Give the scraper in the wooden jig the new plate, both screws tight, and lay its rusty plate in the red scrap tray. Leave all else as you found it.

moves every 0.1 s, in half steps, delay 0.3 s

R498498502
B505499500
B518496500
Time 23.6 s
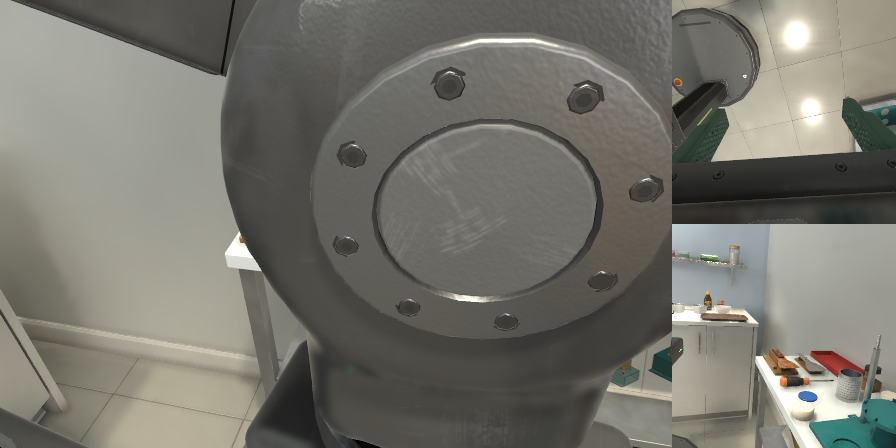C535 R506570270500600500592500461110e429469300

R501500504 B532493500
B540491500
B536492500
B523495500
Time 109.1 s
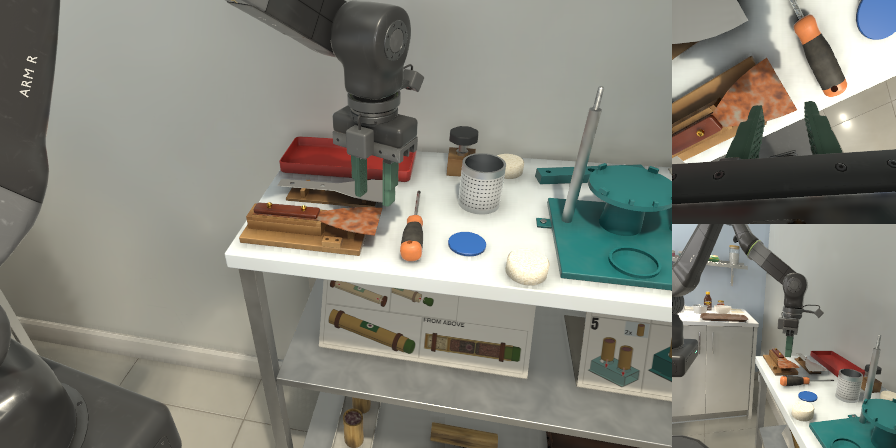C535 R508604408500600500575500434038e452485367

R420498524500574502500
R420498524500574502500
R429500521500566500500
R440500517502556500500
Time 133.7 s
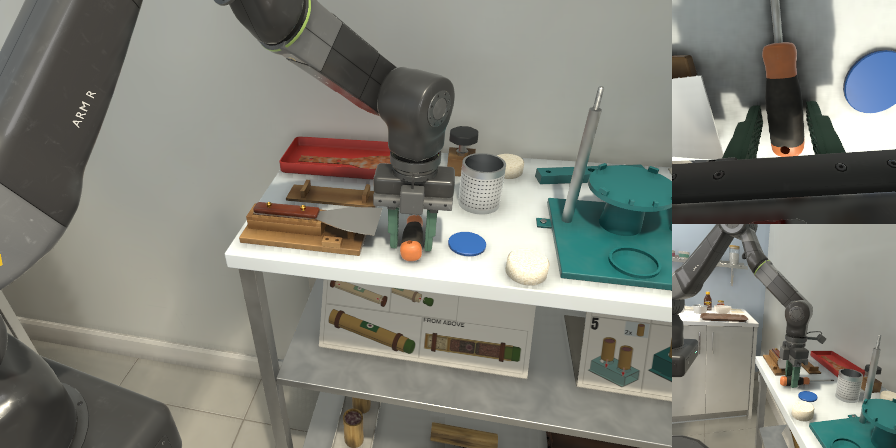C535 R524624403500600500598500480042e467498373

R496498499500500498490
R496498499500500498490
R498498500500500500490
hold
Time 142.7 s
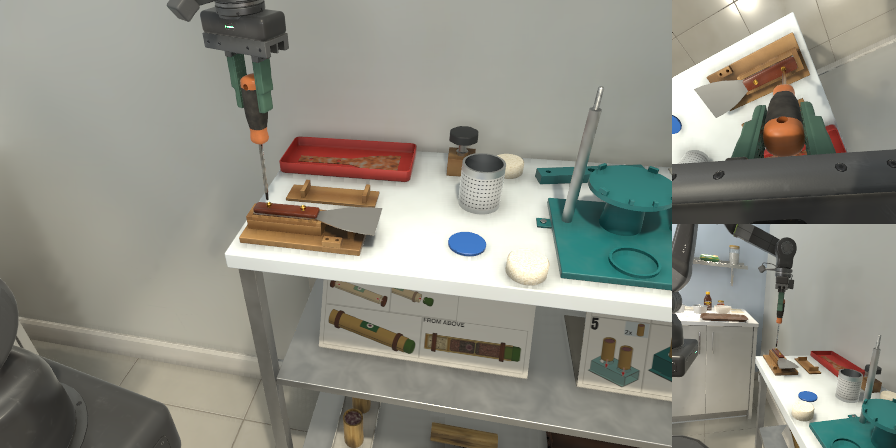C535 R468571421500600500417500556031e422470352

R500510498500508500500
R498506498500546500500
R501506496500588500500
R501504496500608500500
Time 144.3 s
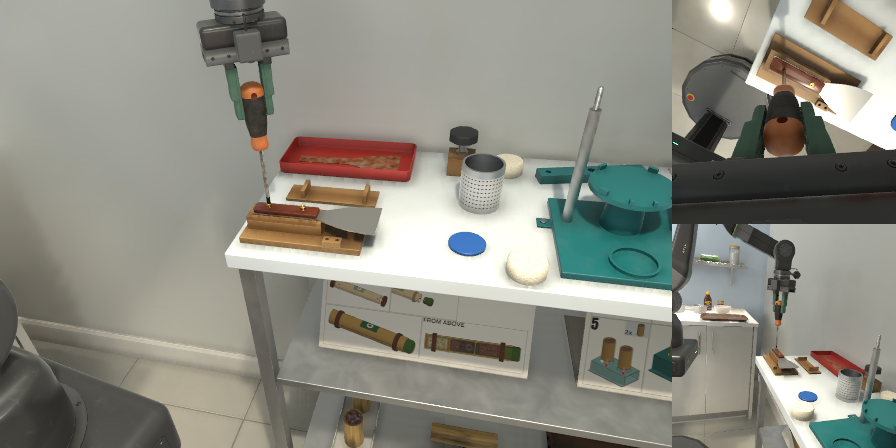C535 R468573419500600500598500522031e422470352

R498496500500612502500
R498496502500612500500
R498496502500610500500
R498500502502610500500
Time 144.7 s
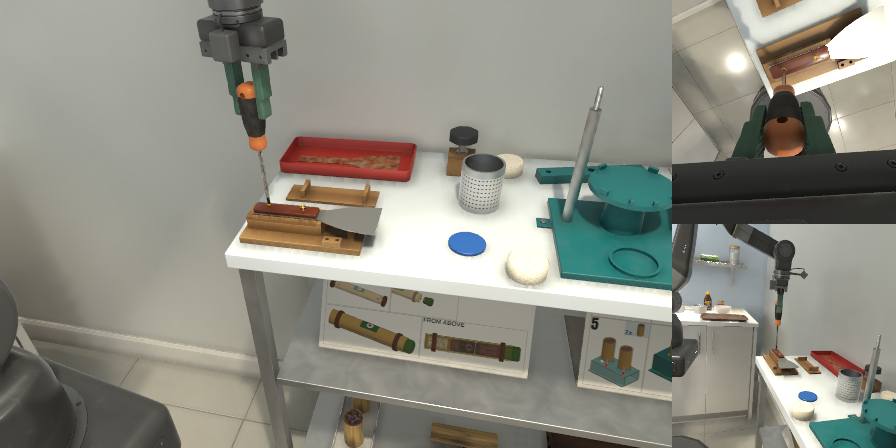C535 R467573420500600500581500442031e422470352

R498504500502610500500
R500504502502612500500
R500504502500612500500
R500504502500610502500
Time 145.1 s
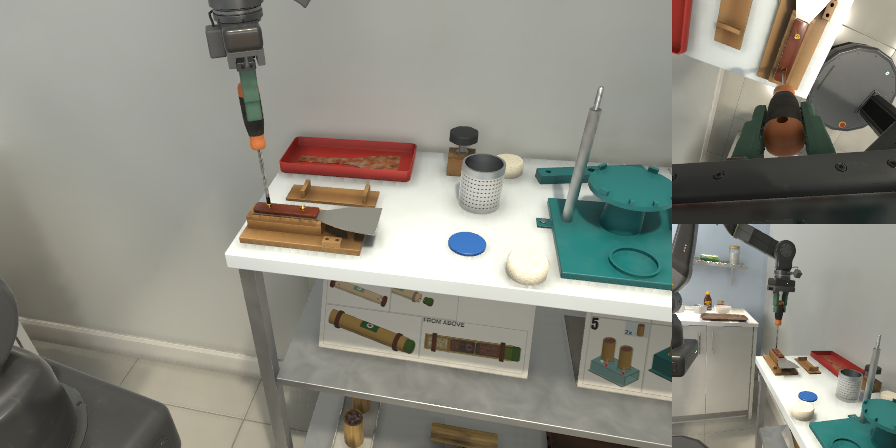C535 R467573420500600500511500401031e422470352

R500504500502610500500
R500504500502612500500
R502504500502612500500
R502502500502612500500
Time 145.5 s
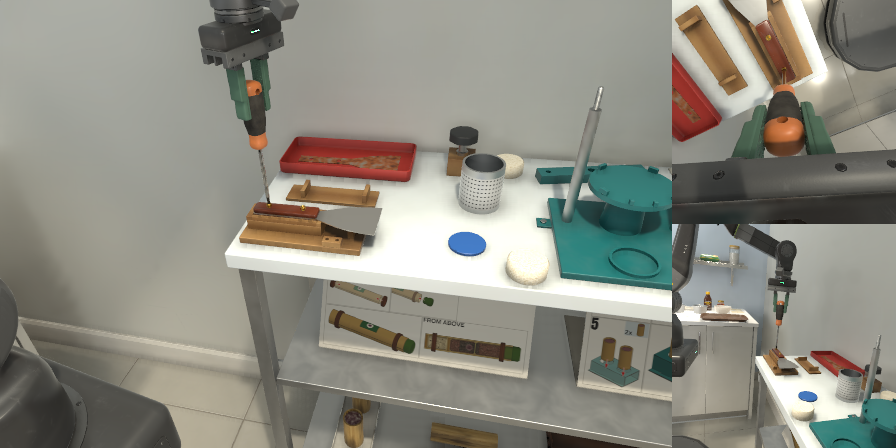C535 R467573421500600499434500425031e423471353

R502502498502604500500
R500502498502564500500
R500502500502522500500
R498502500500504500500
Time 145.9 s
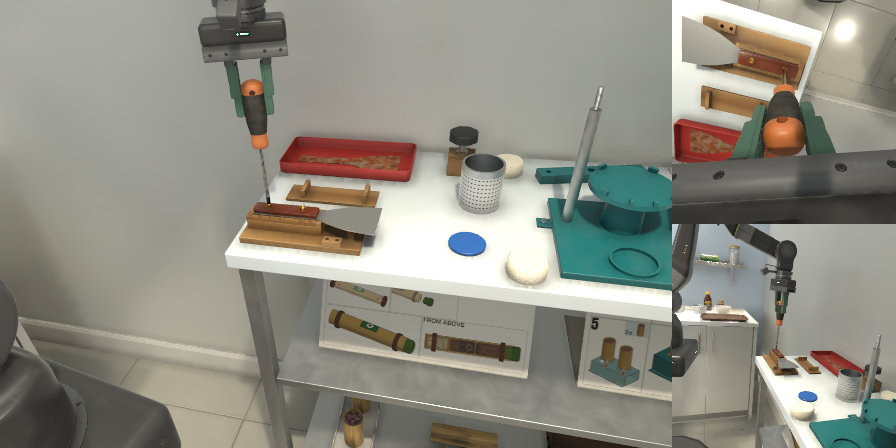C535 R468573421500600500400500499031e423471353

hold
hold
R498492498502488500500
R498484498502472500500
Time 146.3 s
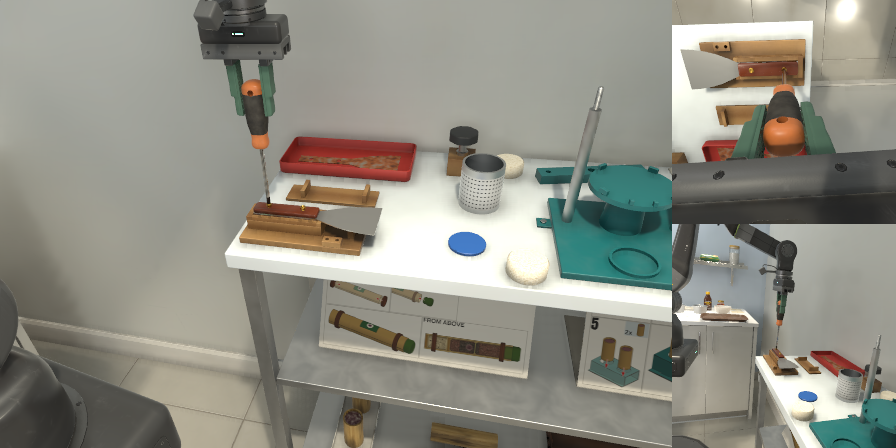C535 R468573421500600499402500518031e423471353

R498484498502450500500
R498492498500428500500
R496498499500408500500
R496500499500394500500
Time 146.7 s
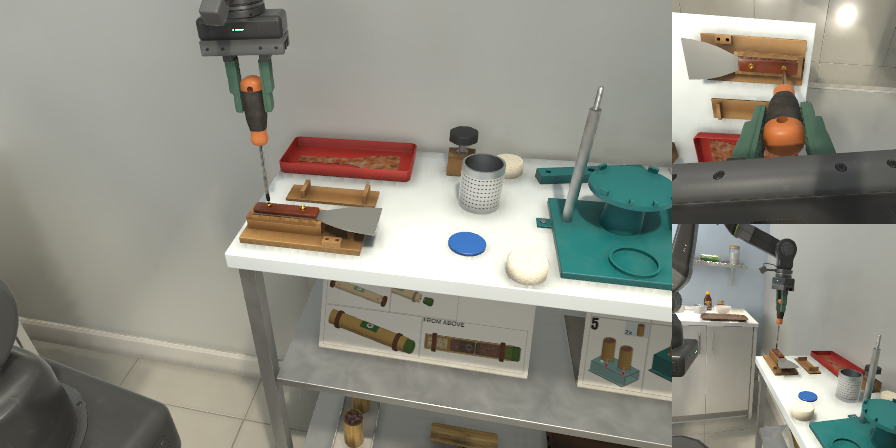C535 R468572421500600500400500504031e423470352

R496498497500386500500
R497498495500384500500
R497498495500384500500
R497498495500384500500
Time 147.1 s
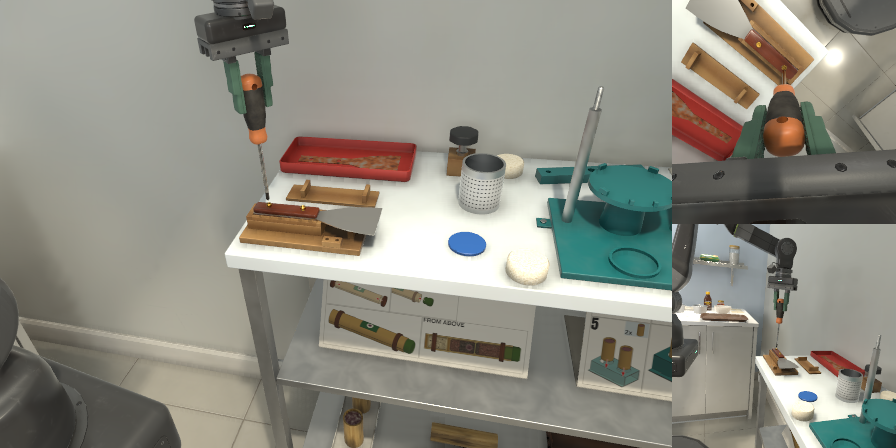C535 R468571421500600500422500437031e422470352

R499498496500384500500
R499500496500384500500
R499500496500384500500
R501498496500384500500
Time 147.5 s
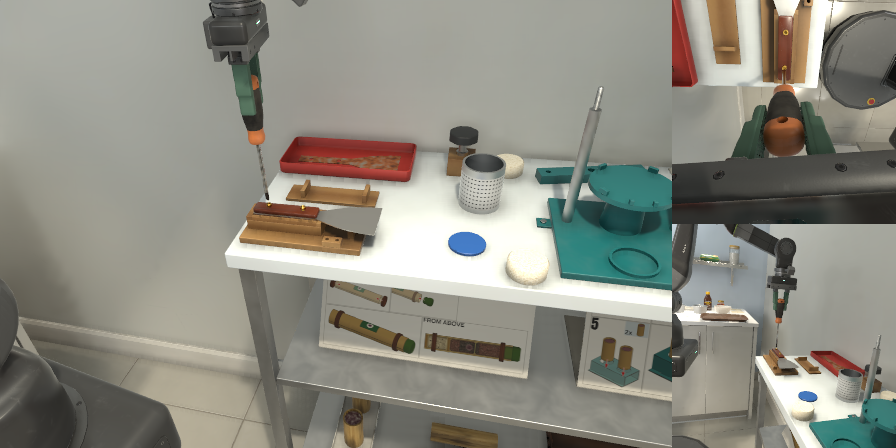C535 R467571420500600500498500400031e422470352

R501498494500386500500
R501500496500386500500
R501500496500384500500
R502498498500384498500
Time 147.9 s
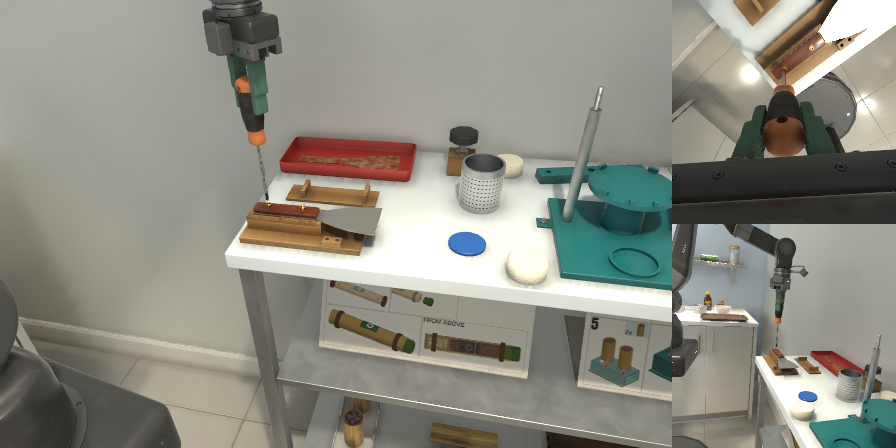C535 R467571420500600500576500435031e422470351

R502498498500384498500
R502498498500384500500
R502498498500384500500
R502498498500384500500
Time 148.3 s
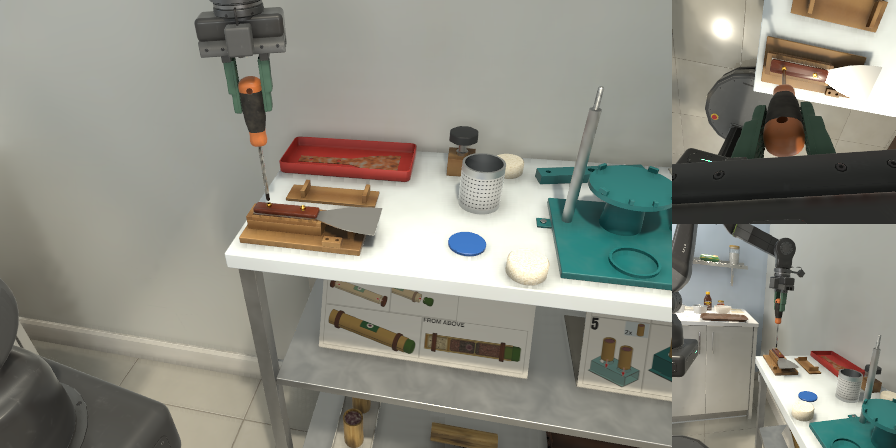C535 R468571420500600500599500515031e422470351

R500498500500384500500
R500500500500392500500
R500500500500432500500
hold
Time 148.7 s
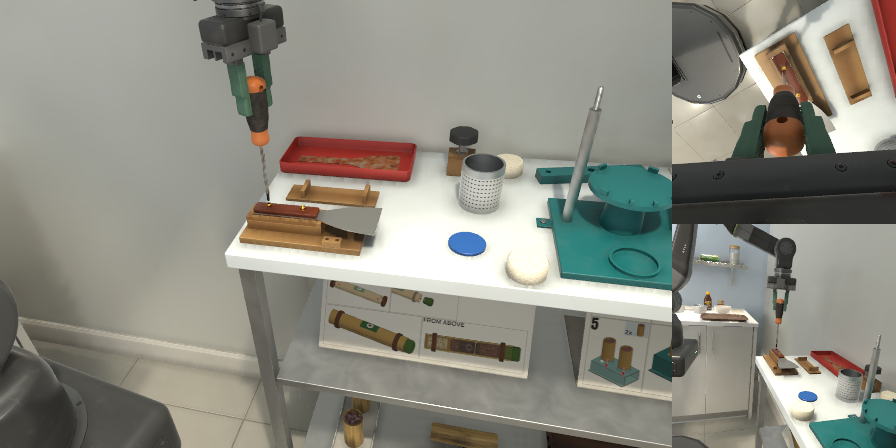C535 R468571420500600500552500586031e422470351

hold
R498498498502500500500
hold
R500498498500500500500
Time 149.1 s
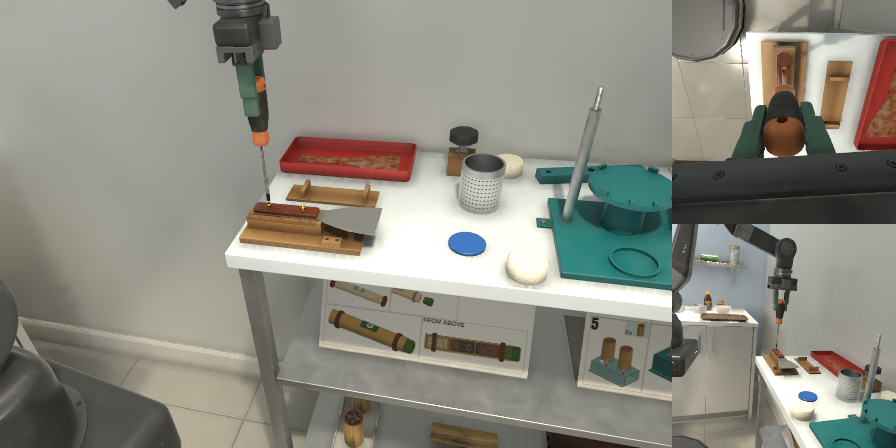C535 R469572420500600500513500599031e423470352

hold
R498502498
R498504498
R498508498
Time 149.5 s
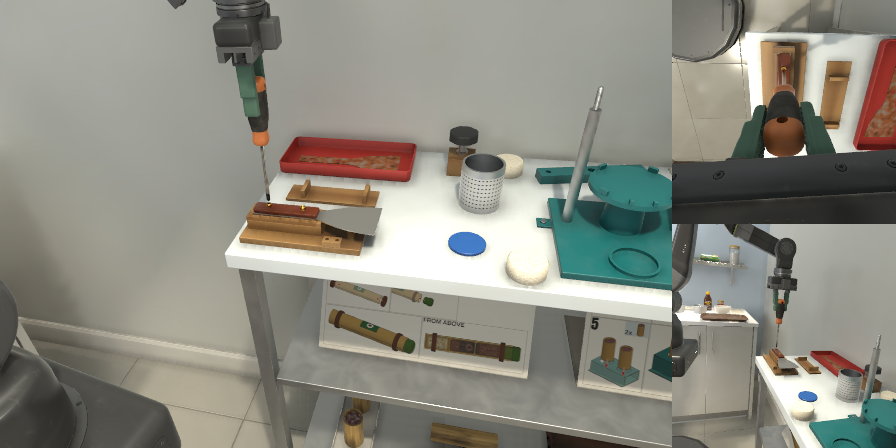C535 R469572420500600500513500599031e423470352

R498510498500508500500
R498506498500548500500
R498502498500590500500
R496502497500610500500
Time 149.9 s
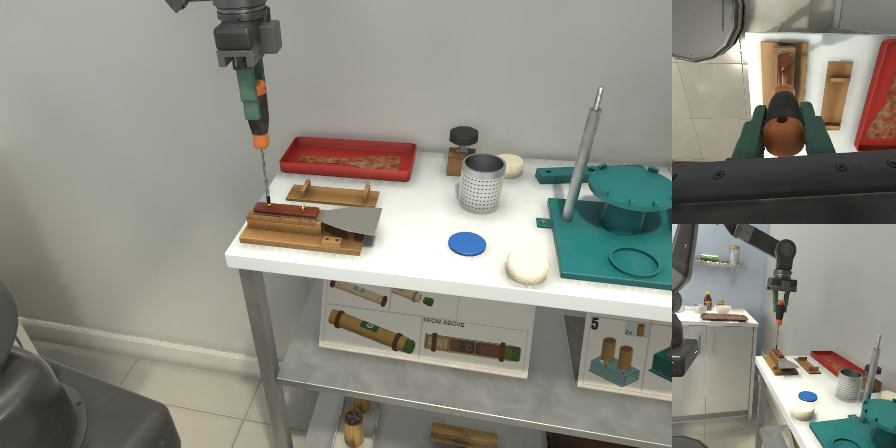C535 R468573420500600500514500599031e423470352

R496500497500616500500
R496498497500616500500
R496496497500616500500
R496496497500614500500
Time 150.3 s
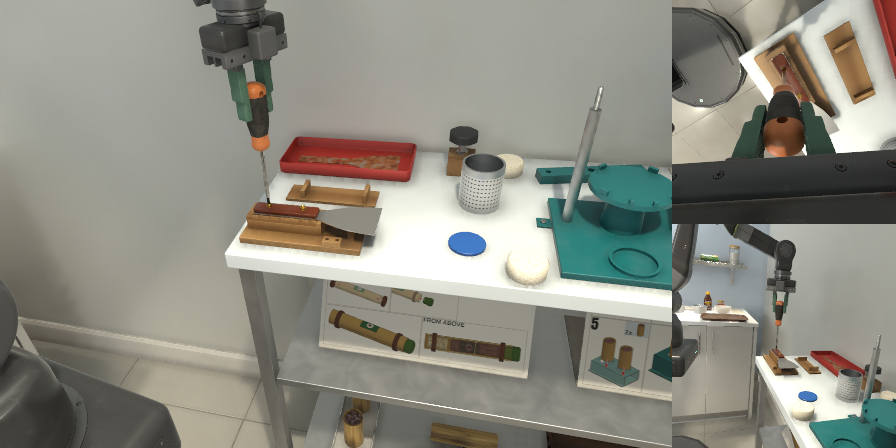C535 R468573420500600500572500570031e423470352

R496496499500614500500
R496500499500616500500
R498502500500616500500
R498502500502614500500
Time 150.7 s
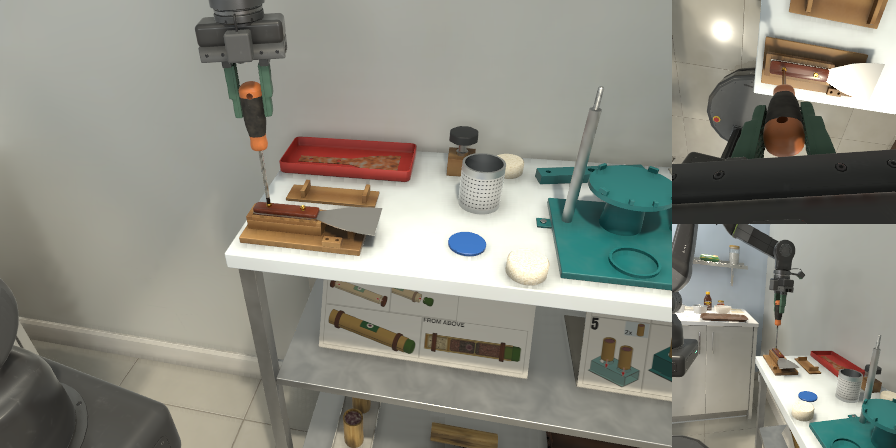C535 R468573419500600500600500491031e422470352

R498502502502614500500
R498502502500614500500
R498502502500616500500
R500502502502616500500
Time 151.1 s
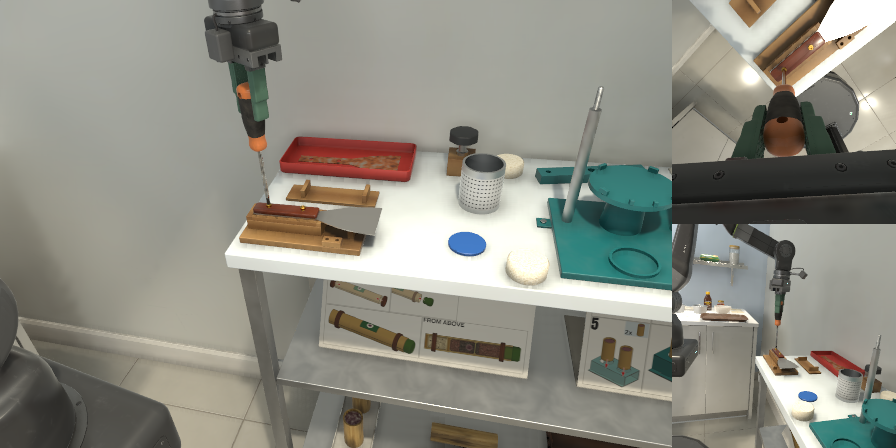C535 R467574420500600500557500418031e422470352

R500502502502614500500
R500502502500614500500
R500502502500616500500
R502502500502616500500
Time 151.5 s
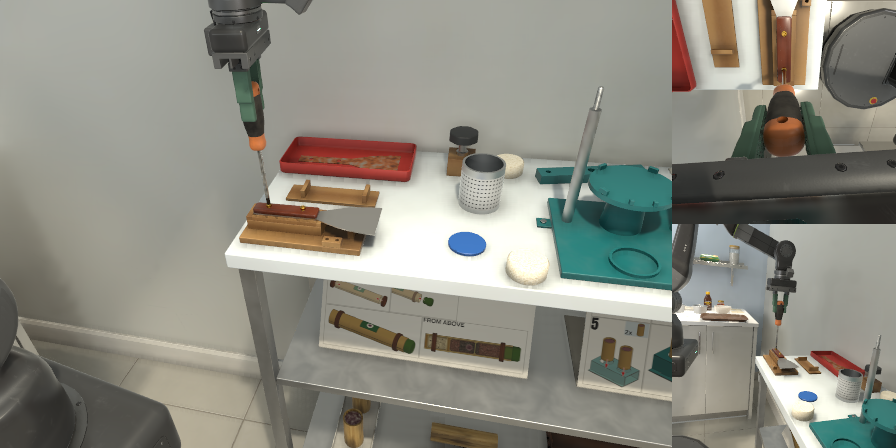C535 R467574420500600500474500403031e422470353

R502502498502614500500
R500502498502614500500
R500502500500608500500
R500502500500568500500
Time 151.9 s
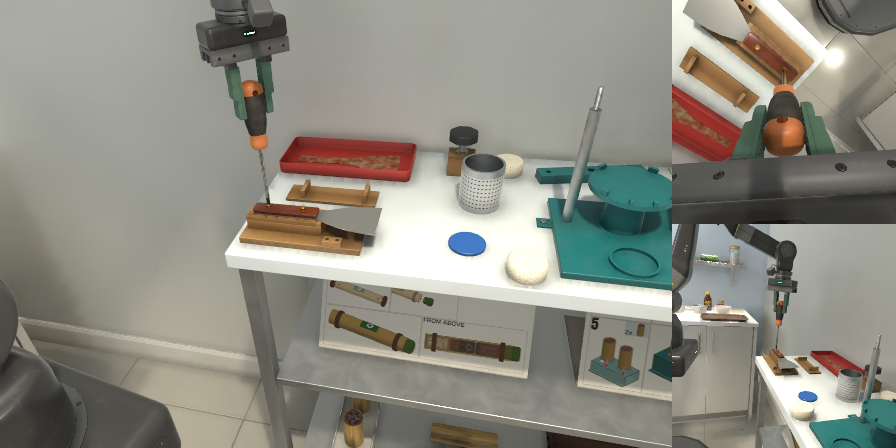C535 R468574421500600499410500457031e423471353

hold
hold
R498502498502500500500
hold
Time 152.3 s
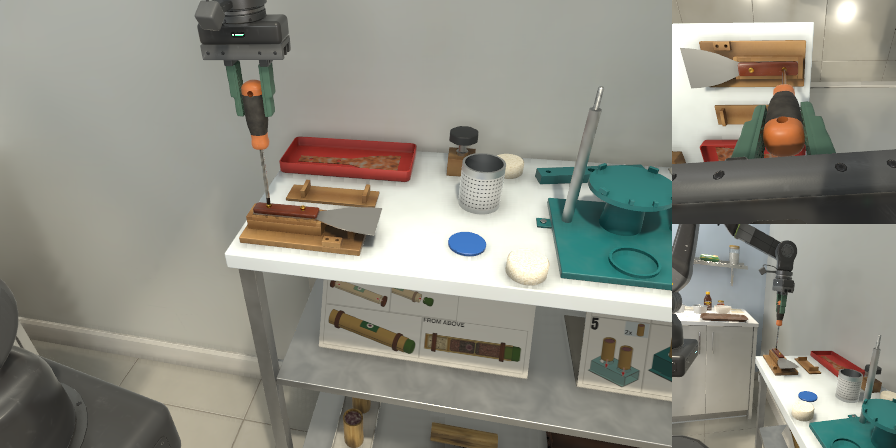C535 R468574421500600499402500518031e423471353

R498500500502498500500
R498492500500488500500
R498484500500472500500
R498484498502450500500
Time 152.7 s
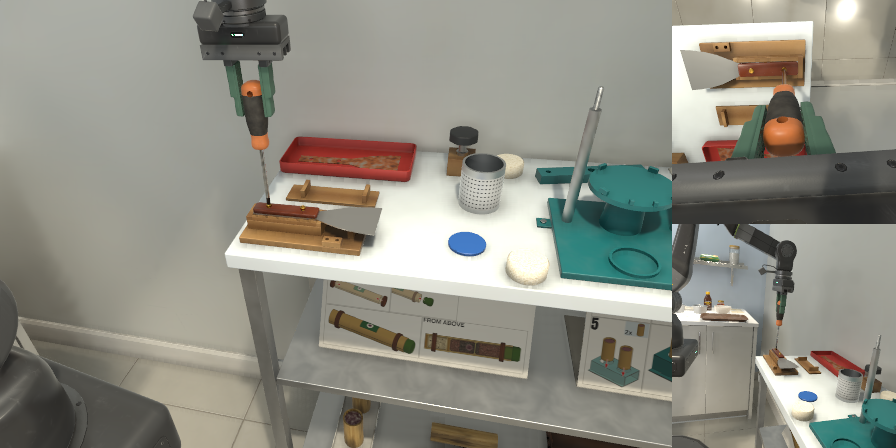C535 R468574421500600500402500518031e423471353

R498492498502430500500
R496498497500408500500
R496500497500392500500
R496500497500386500500
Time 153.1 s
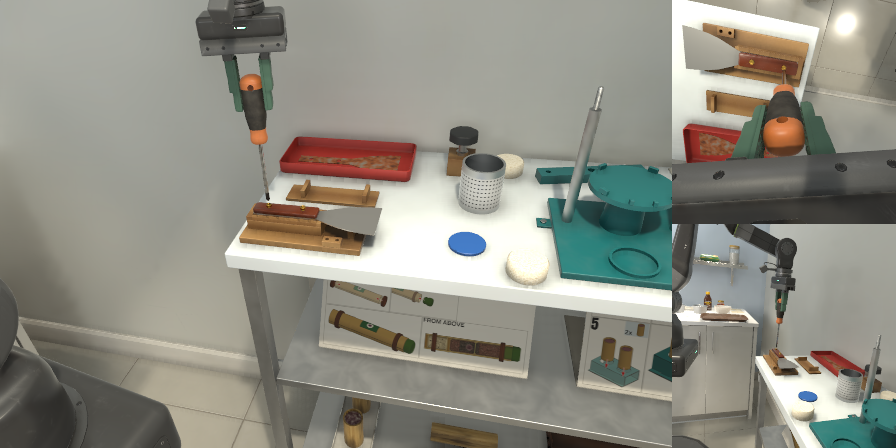C535 R468571421500600500400500490031e422470352

R496498497500386500500
R497498495500384500500
R499500496500384500500
R499500496500384500500
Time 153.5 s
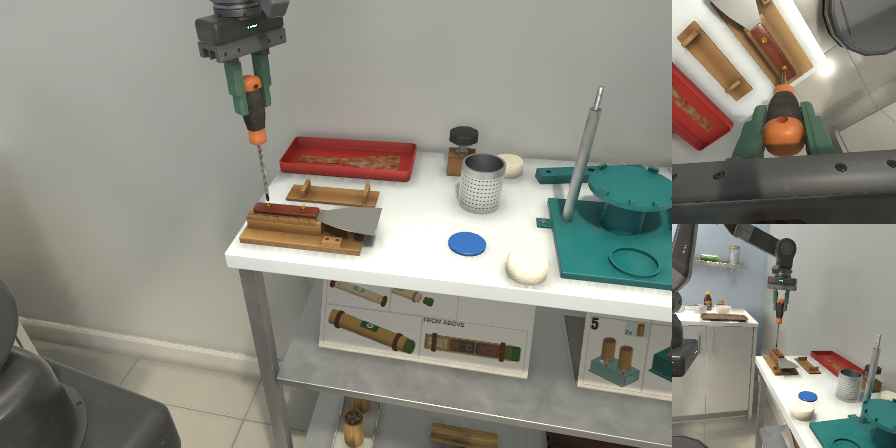C535 R467572421500600500438500422031e422470352

R499500496500384500500
R499498494500384500500
R501498494500386500500
R501498496500386500500
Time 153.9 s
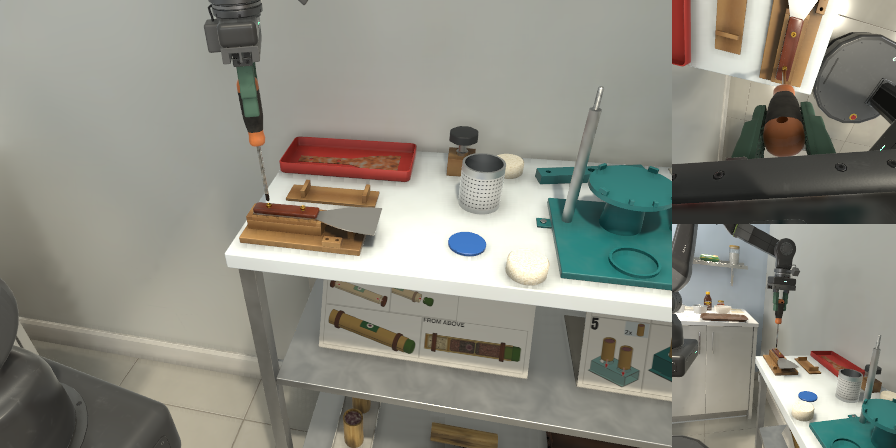C535 R467572420500600500520500402031e422470352

R500500498500384500500
R500500498500384498500
R503500496500384498500
R502498498500384500500
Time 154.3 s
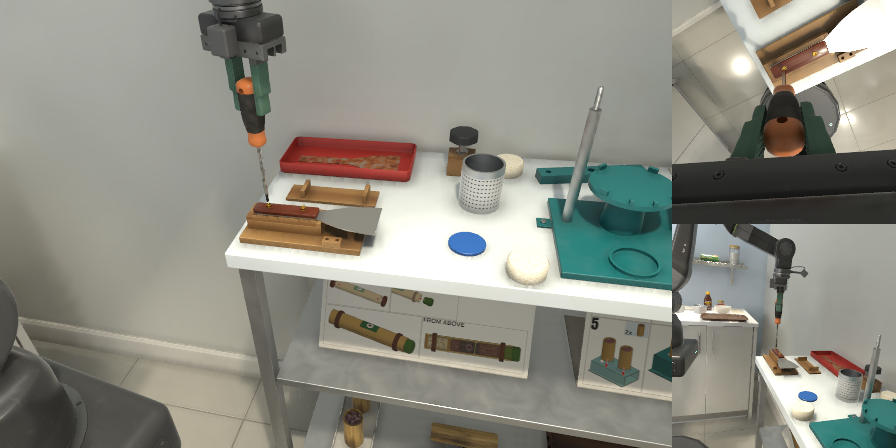C535 R467572420500600500588500452031e422470351

R502498498500384500500
R502498498500384500500
R500500498500384500500
R500500500500384500500
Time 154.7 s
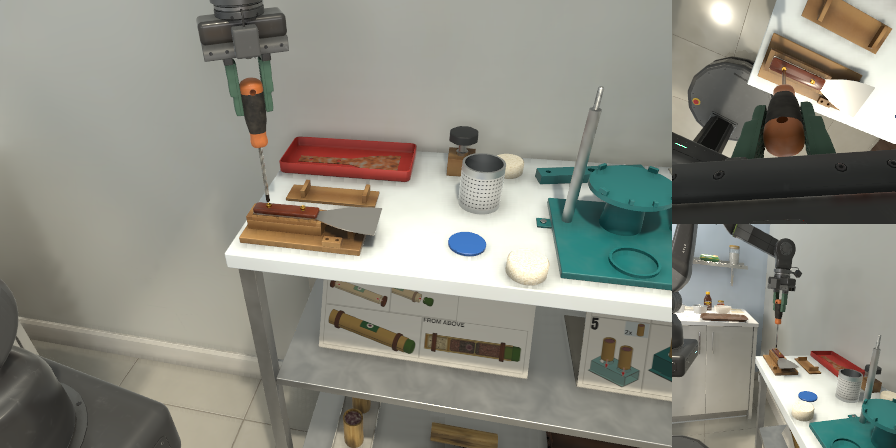C535 R468572420500600500593500536031e422470351

R500500502500392500500
R500504500500432500500
R500510498500484500500
R498508498502544500500
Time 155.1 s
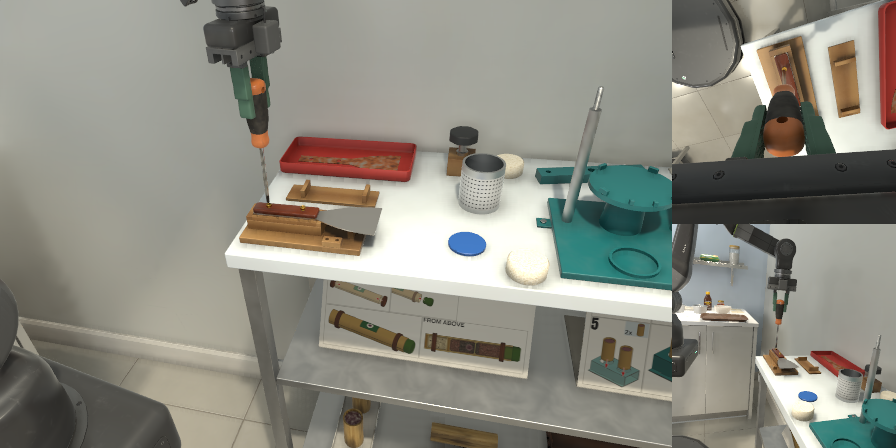C535 R468572420500600500532500595031e423470352

R499502496500592500500
R496502497500612500500
R496500497500614500500
R496498497500614500500
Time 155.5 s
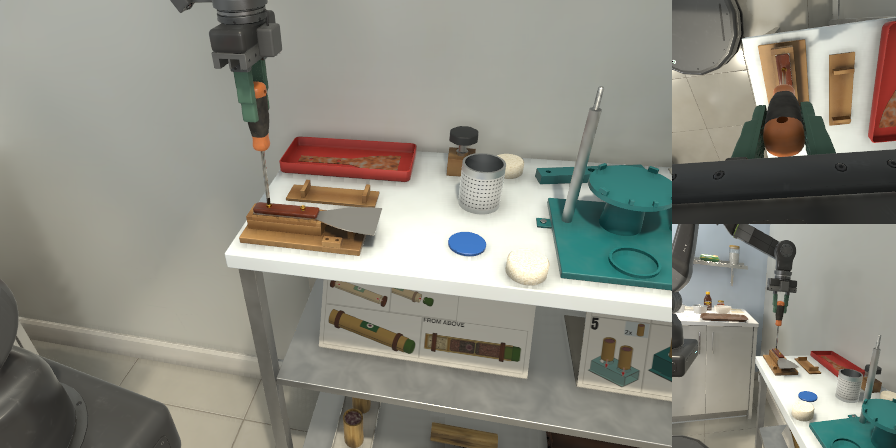C535 R468574420500600500536500593031e423470353

R496496497500616500500
R496496499500616500500
R496496499500614500500
R496500499500614500500
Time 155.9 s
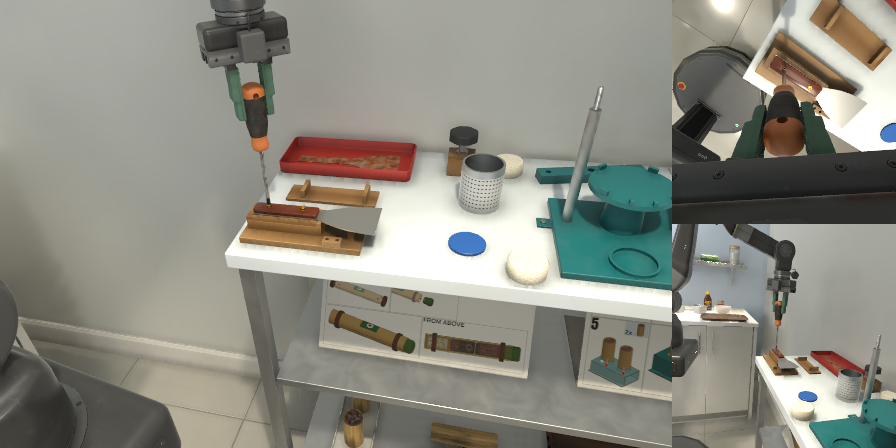C535 R468574419500600500597500522031e422470352

R496502499502614500500
R498502500502614500500
R498502502500616500500
R498502502500616500500
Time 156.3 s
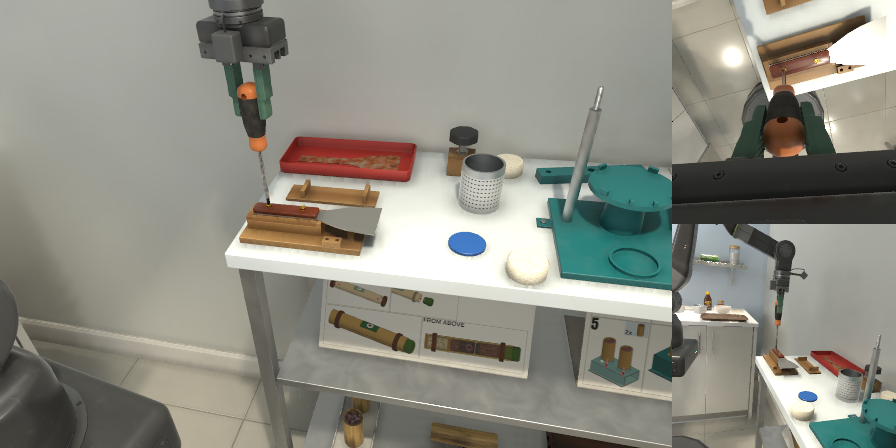C535 R467574420500600499586500450031e422470352

R498502502502614500500
R500502502502614500500
R500502502502616500500
R500502502502616500500
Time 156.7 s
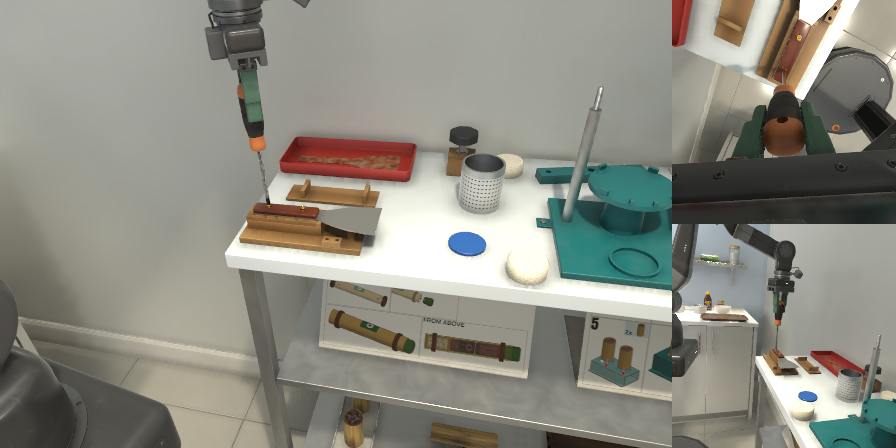C535 R467574420500600499518499402031e422470353

R502502500502614500500
R502502500502614500500
R502502500500616500500
R502502500500616500500
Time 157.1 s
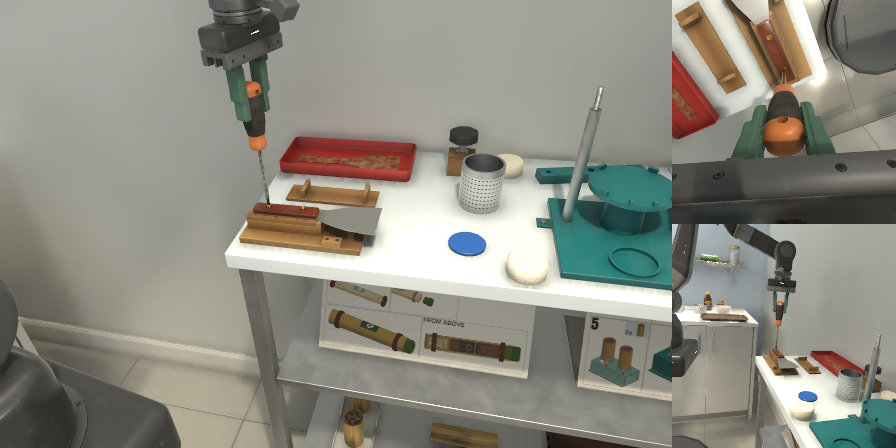C535 R467574421500600500436500423031e422471353

R502502498502608500500
R500502498502566500500
R498502500502524500500
R498502500
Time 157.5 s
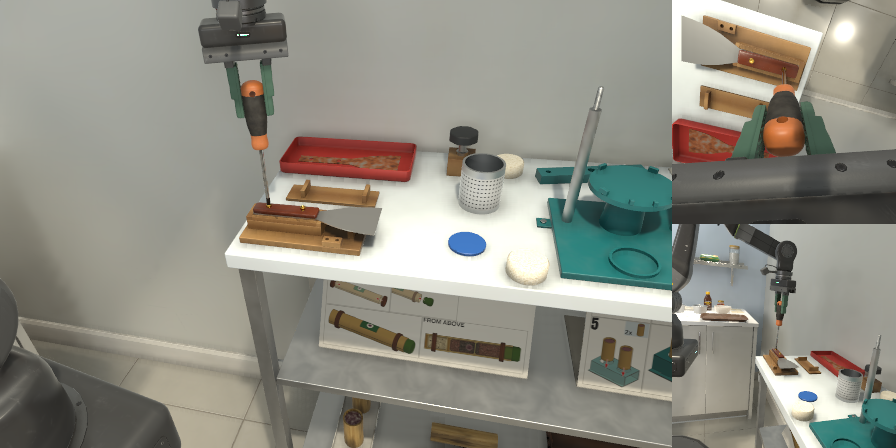C535 R468574421500600499400500498031e423471353

hold
R498500500502496500500
R498492500500488500500
R498484500500474500500
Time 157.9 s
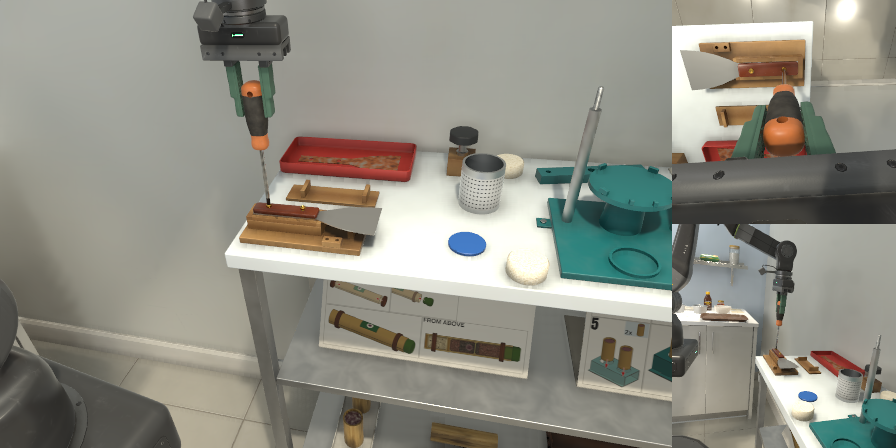C535 R468574421500600500402500518031e423471353

R498484498502452500500
R498492498502428500500
R496498497500408500500
R496500497500394500500
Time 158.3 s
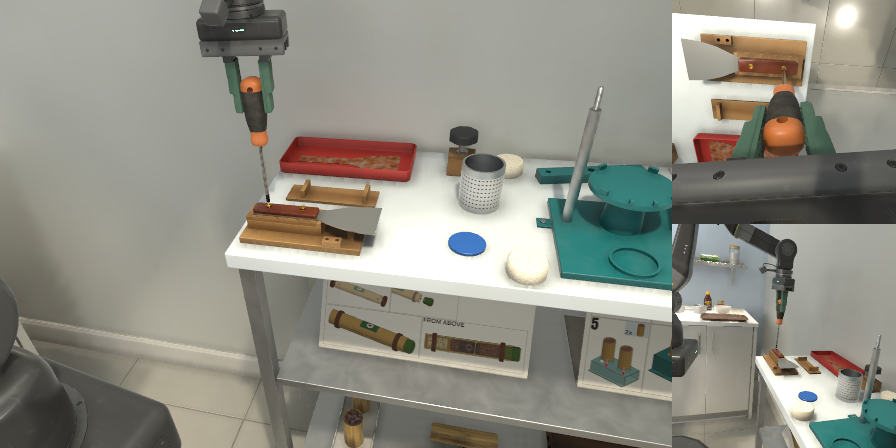C535 R468572421500600500400500504031e423471353

R496500497500386500500
R496498497500384500500
R497498495500384500500
R499500496500384500500
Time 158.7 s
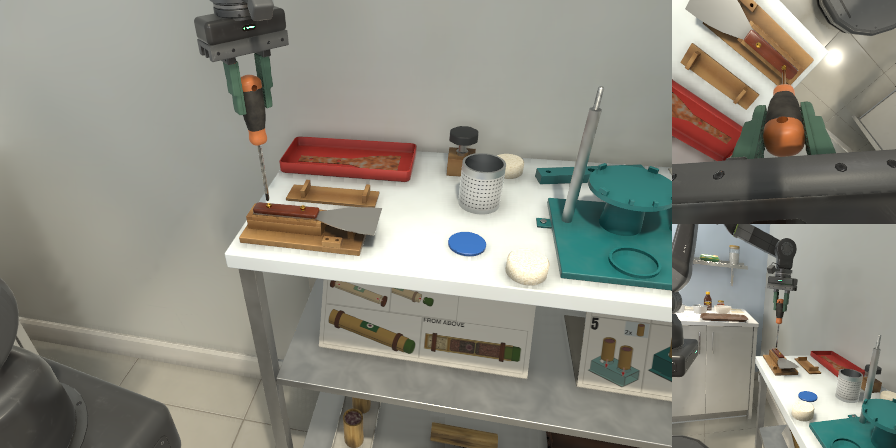C535 R467572421500600500422500437031e422470352

R499500496500384500500
R499500496500384500500
R499498494500384500500
R501498494500384500500
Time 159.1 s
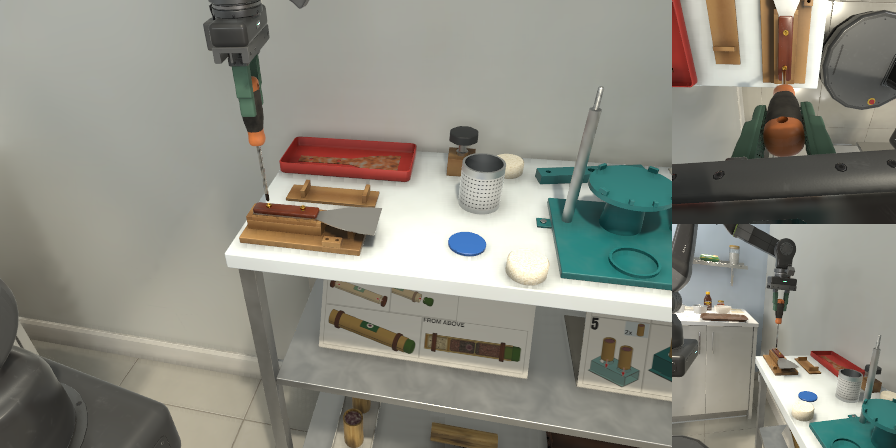C535 R467572420500600500498500400031e422470352

R501498496500384500500
R500500498500386500500
R502500498500386498500
R503500496500384498500
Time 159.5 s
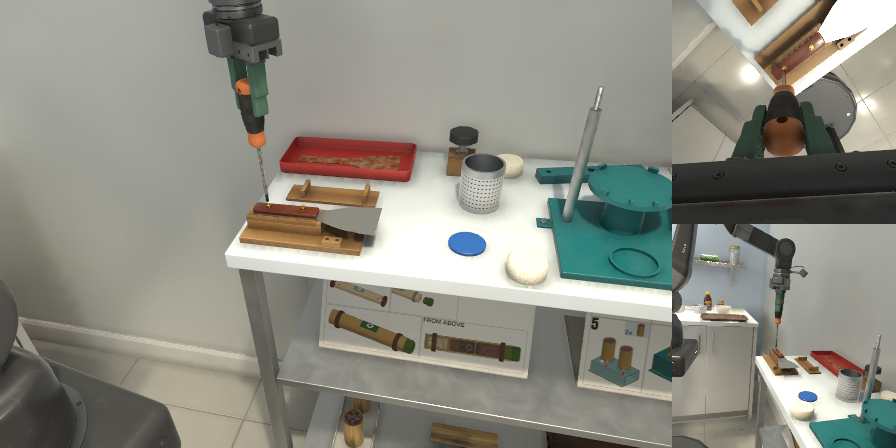C535 R467572420500600500576500435031e422470351

R501498496500384500500
R502498498500384500500
R502498500500384500500
R502500500500384500500
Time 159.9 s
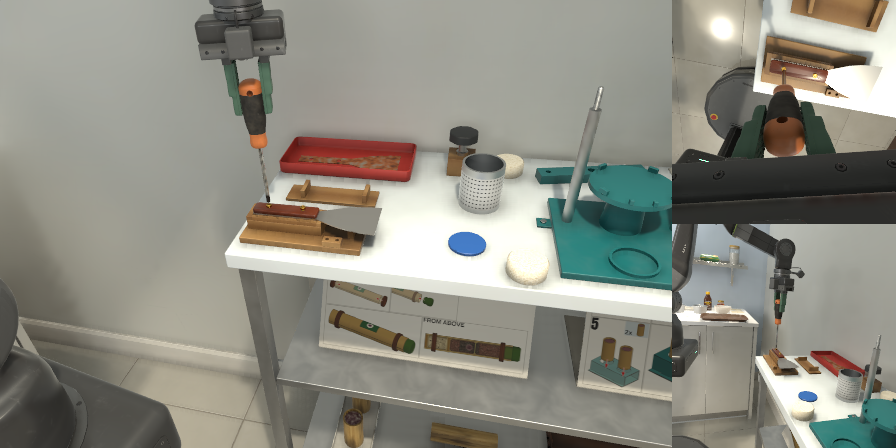C535 R468572419500600500599500515031e422470351

R500500500500384500500
R500500500500392500500
R500504500500432500500
R500510498500484500500
